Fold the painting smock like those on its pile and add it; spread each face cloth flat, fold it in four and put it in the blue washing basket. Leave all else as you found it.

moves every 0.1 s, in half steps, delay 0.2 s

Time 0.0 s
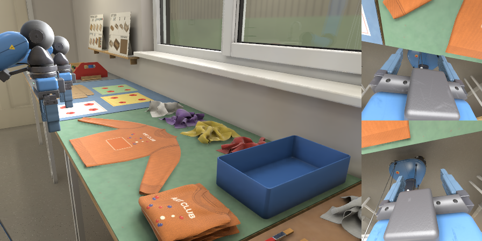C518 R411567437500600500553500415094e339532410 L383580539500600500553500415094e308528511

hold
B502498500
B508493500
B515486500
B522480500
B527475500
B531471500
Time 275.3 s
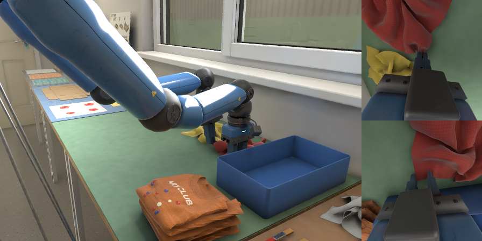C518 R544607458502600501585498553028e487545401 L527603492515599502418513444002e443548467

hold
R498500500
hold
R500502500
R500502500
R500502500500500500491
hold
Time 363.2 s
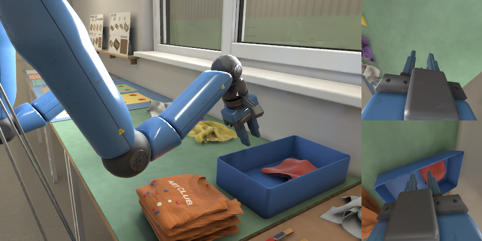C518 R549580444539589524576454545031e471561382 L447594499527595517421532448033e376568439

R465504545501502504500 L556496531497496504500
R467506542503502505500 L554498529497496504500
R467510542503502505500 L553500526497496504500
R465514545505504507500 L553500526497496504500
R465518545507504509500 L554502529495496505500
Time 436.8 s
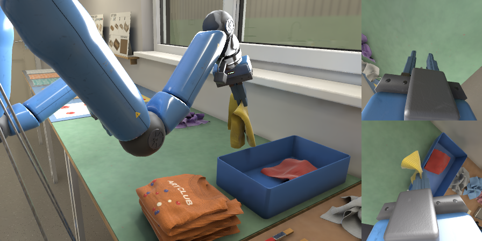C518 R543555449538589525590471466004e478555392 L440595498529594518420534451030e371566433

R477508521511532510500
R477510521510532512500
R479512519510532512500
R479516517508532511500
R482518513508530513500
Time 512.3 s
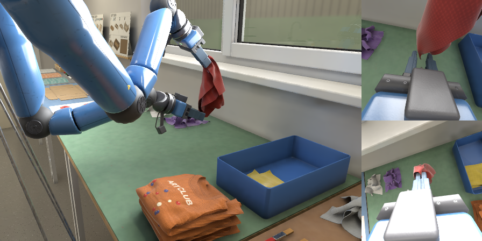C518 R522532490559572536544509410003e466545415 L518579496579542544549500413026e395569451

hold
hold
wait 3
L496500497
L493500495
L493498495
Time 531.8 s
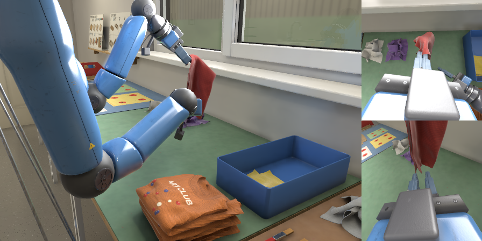C518 R507572490510537592599500489020e454567373 L506532510560571537538516409002e429556469

R500506512
R500508514
R501510518
R501510520
R501510522
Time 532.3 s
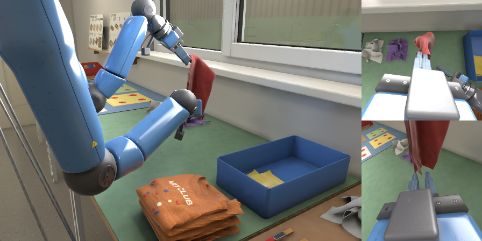C518 R507573493511537592599500489020e455567374 L506532510560571537538516409002e429556469

R501510522
R501508520
R500506516
R500506512
R501504508
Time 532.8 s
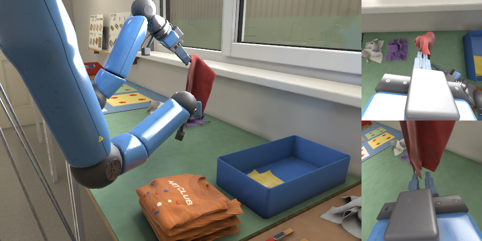C518 R507576499511537592599500489020e457565378 L506532510560571537538516409002e429556469

R500502502500500502500
hold
R500498500
hold
hold
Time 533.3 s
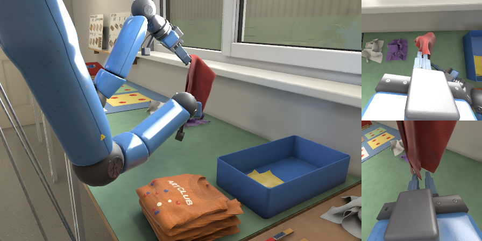C518 R507577500510538592599501489020e458565380 L506532510560571537538516409002e429556469

hold
R500500500500500500489
hold
hold
hold
hold
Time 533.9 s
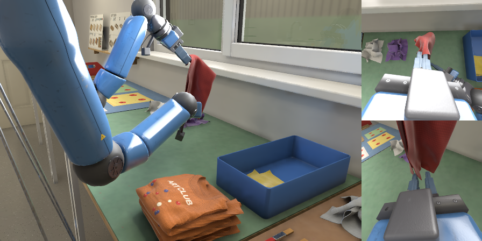C518 R507577500510538592599501489017e458565380 L506532510560571537538516409002e429556469

hold
R498498500500500500495
hold
hold
hold
hold
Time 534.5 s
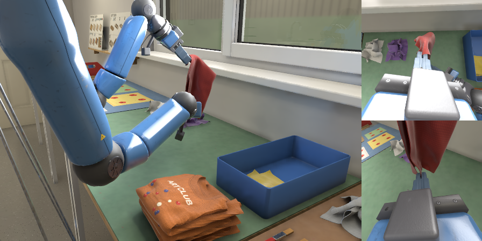C518 R507577500510538592599501489002e458565380 L506532510560571537538516409002e429556469

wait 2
R501498494 L498500500502500500500
R502498490498498500500 L498502500504504503500
R502496484496494501500 L500502502507510505500
R504492476491492503500 L499502504511514508500
R507490471490492502500 L497504504515516508500
R507490469490492500500 L497504504517518509500
R507488467490492500500 L497504504519522511500
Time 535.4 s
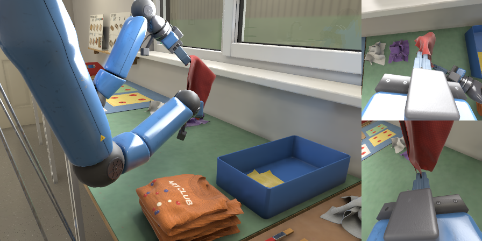C518 R508576498507540591600501492002e458565379 L506533510560571537533521408002e429556469

R507488467490494500500 L497504504518522513500
R509488469488496498500 L497504504518522513500
R510488473488496496500 L499504504519522511500
R514488478489498492500 L499504506517520511500
R515486478490500488500 L497502506517518511500
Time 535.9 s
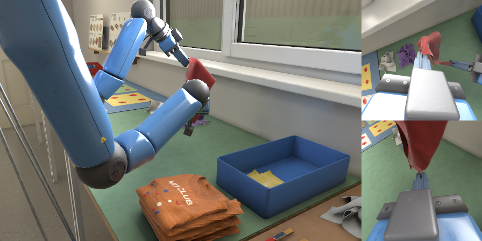C518 R510573488501550586600501498002e460565378 L506534511560571537509540409002e428557469

R515484478488500484500 L497500504515518508500
R515484478487500480500 L498500502513516508500
R515482478486500476500 L498500502513516508500
R517480478484500471500 L500502502515516508500
R519478481482500469500 L499502504515516508500
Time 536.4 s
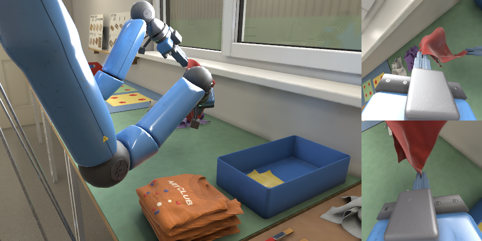C518 R514569481508559580599488500002e461565378 L505535513560571537489553416002e427557469

R519478481483500467500 L497500504515518508500
R517478482483502467500 L497500504515518508500
R517478482482502469500 L497502504515518508500
R517474484482500471500 L497502504515518510500
R516474486482500471500 L499500504515516510500
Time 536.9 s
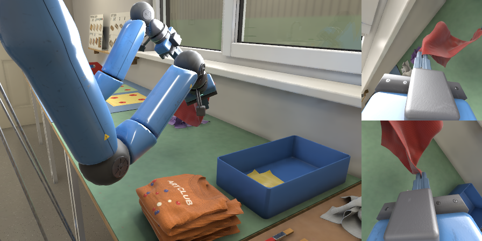C518 R519563476527566570591459503002e461564380 L505535514560571537472563427002e426557470

R516474488482500473500 L499500504513516508500
R514474490481500479500 L497500504513516508500
R513468494481500481500 L497500504513514508500
R515464496480500483500 L499500504513514508500
R515460496480498483500 L500500502511514506500
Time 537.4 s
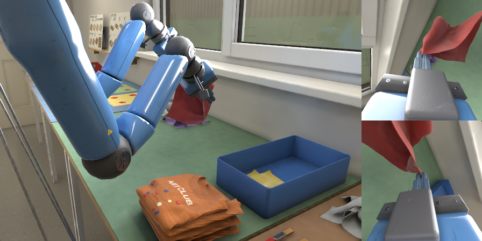C518 R524556472544568558578439513002e461563384 L505536515560571537455568442002e426557470

R517456496480498483500 L498500502509512505500
R518452499480498485500 L498500502509510505500
R518454501480498487500 L500500502509510505500
R516458500482496487500 L500500502507508505500
R512464502483496489500 L498500502506506503500
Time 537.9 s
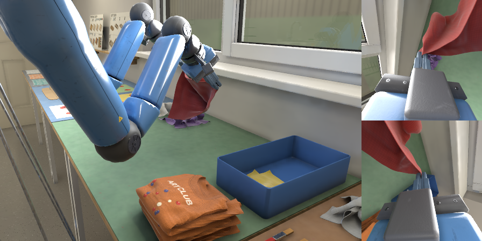C518 R528545471554570546567431526002e466558394 L504536516560571537445570456002e426557470

R508472501487498492500
R506482499493500495500 L500500500502502500500
R504490499
hold
R500500500
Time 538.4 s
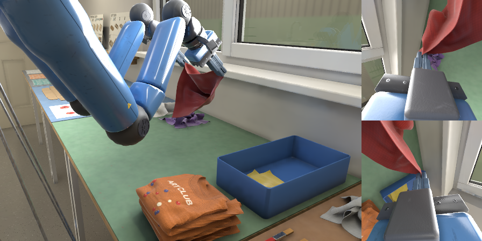C518 R532536472560571538560429537002e469553402 L504536516560570537441571462002e425558470

hold
hold
hold
hold
hold
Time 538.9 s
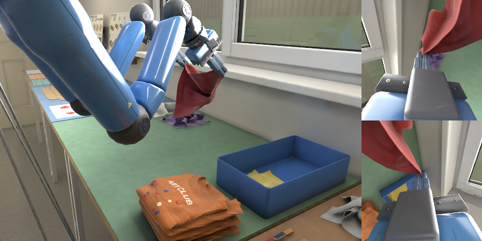C518 R532536472560571538560429537002e469553402 L504536516560570537441571462002e425558470

hold
hold
R498498500 L498504498498500500500
R498498502 L497512495494498499500
R497496504 L495524493490494497500
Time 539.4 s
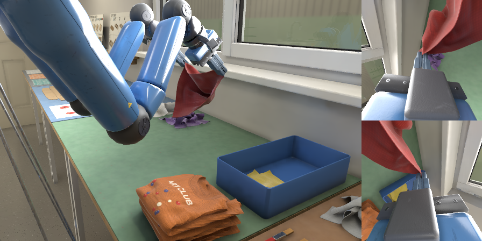C518 R532536472560571538560429537002e469553402 L504536516560570537441571462002e425558470

R497494506 L495534491486492496500
R495492505500500498500 L496540489485492494500
R495492507 L494544489483490493500
R495492507 L494548487479488493500
R495492507 L494548485477488492500
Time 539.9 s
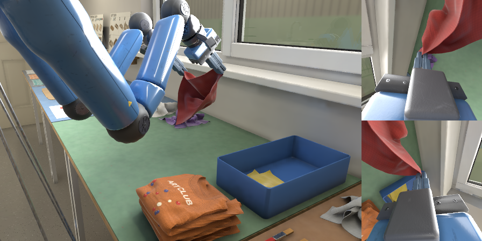C518 R531535473560570538560429537002e469552403 L503545514561572533446568450002e421560468

R495492507 L494544485477490492500
R495490507500500498500 L496540485477490492500
R493490507 L498536486477492492500
R493492507 L498530484475492490500
R495494507 L499528482471492490500
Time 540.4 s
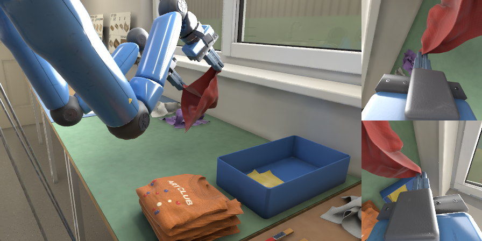C518 R530532475561570538559428537002e469551405 L502557510563574523457558431002e412564464

R497494506 L501528480469492489500
L503528478467492491500
R500498502 L504526476465492489500
L504526476465492489500
L506524475465492489500
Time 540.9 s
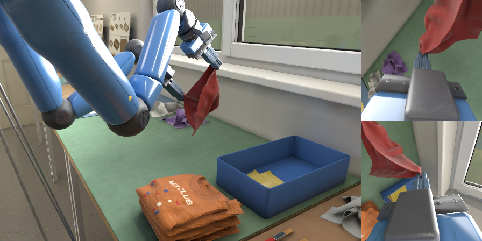C518 R528531476561570538559428537002e468550407 L502565504569572507468540414002e406566462

L506522475465492489500
L506524473467494489500
L508522473471494490500
L508522475475494490500
L508522475481494493500
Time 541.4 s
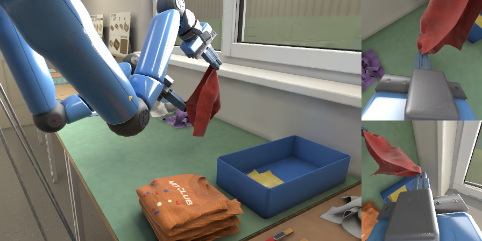C518 R528531477561570538559428537002e468550407 L504572497577564490477513403002e401567460

L510522475485496494500
L512520474489496492500
L514520472493494491500
L515520470497492491500
L515520470499492492500
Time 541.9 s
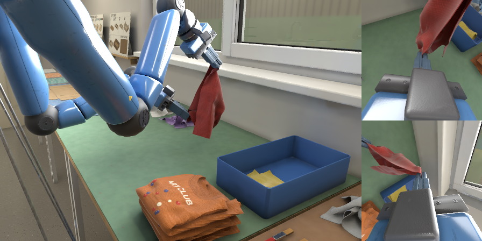C518 R529531477561570538559428537002e468550407 L507578490582556485483499401002e396568456

L512516476501494492500
L508510485503496494511
R500498500 L503504492
hold
hold
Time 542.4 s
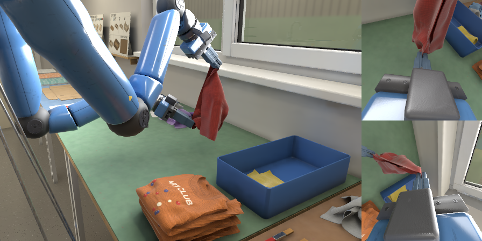C518 R528531477561570538559428537002e468550407 L511583484586550490488500401003e392569452

L500498500500500500513
hold
hold
L500500500
L500500500500500500514
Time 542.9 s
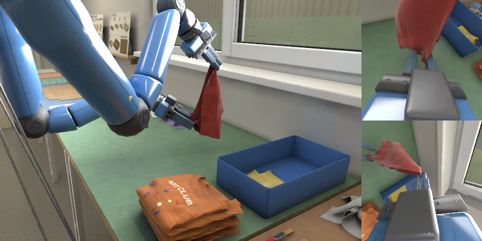C518 R529531477561570538559428537002e468550407 L511583484586550490488500401026e391569452

hold
hold
hold
hold
hold
